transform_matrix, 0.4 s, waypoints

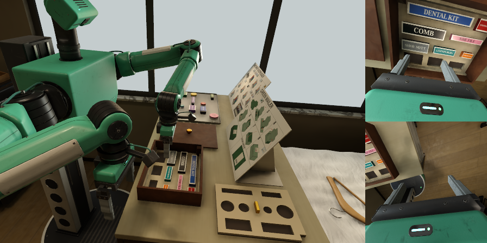R 404 -391 1034, 1 1 -100, 0 -100 -1, 110. L 437 -28 920, 1 0 -100, 10 -100 0, 82. Base. Camera 608 -749 1469, -14 86 -49, 98 19 4
right matrix: 1.000 0.000 0.008 0.404 0.000 -1.000 0.006 -0.391 0.008 -0.006 -1.000 1.034; gripper: 0.110
left matrix: 0.995 0.096 0.009 0.437 0.096 -0.995 -0.003 -0.028 0.009 0.004 -1.000 0.920; gripper: 0.082
base: 0.000 0.000 0.000

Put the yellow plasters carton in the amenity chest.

right matrix: 1.000 0.000 0.008 0.404 0.000 -1.000 0.004 -0.390 0.008 -0.004 -1.000 1.034
left matrix: 0.995 0.103 0.006 0.410 0.103 -0.995 0.003 0.121 0.006 -0.002 -1.000 0.917; gripper: 0.081
